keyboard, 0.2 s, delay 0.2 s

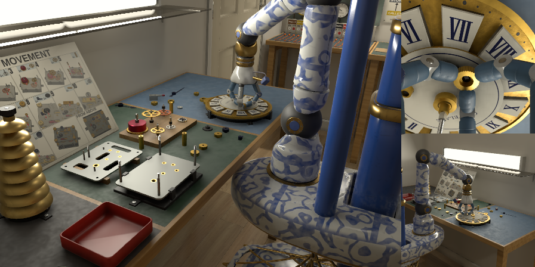R 153 450 1220, 0 100 1, -97 0 -23, 21, tips 0 -20 132, 16 7 131, -16 8 131. Base. Camera 1269, 1 41 91, 100 -2 0

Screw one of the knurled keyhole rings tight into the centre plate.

> a5 r5 s3 k2 q6 j4 z3 thumb 0 -3 2 index 4 2 1 middle -3 2 1
